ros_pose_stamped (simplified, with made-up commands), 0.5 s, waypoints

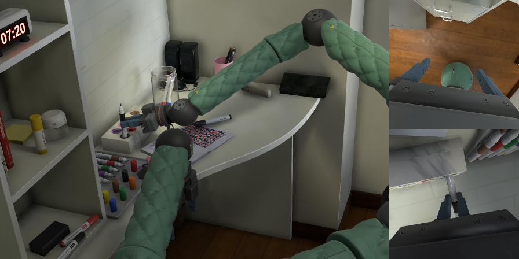R 1034 -218 852, 94 24 -23, -24 97 0, 15. L 613 187 865, 0 0 -100, 0 -100 0, 110. Base. Camera 9 1191 1768, 42 -77 -49, -89 -45 -7
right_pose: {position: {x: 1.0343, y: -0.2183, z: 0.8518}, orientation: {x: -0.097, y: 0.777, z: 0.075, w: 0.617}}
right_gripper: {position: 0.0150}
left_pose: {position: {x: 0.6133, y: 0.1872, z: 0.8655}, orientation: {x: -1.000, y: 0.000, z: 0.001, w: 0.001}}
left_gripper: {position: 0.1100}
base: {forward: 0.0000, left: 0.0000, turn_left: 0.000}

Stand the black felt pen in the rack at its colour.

right_pose: {position: {x: 1.0342, y: -0.2186, z: 0.8381}, orientation: {x: -0.097, y: 0.777, z: 0.075, w: 0.617}}
right_gripper: {position: 0.0000}
left_pose: {position: {x: 0.6133, y: 0.1873, z: 0.8655}, orientation: {x: -1.000, y: 0.000, z: 0.001, w: 0.001}}
